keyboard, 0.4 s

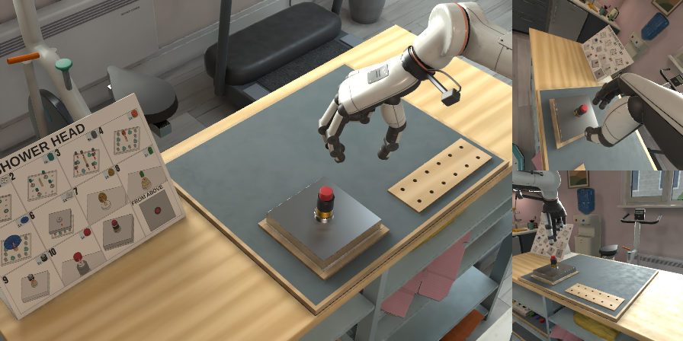R 199 913 1005, 1 100 1, -100 1 6, 60, tips 21 25 177, 34 107 178, 8 107 178, -14 57 94, -30 55 85. Base. Camera 2008, 0 69 72, 100 0 0

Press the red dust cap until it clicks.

esc
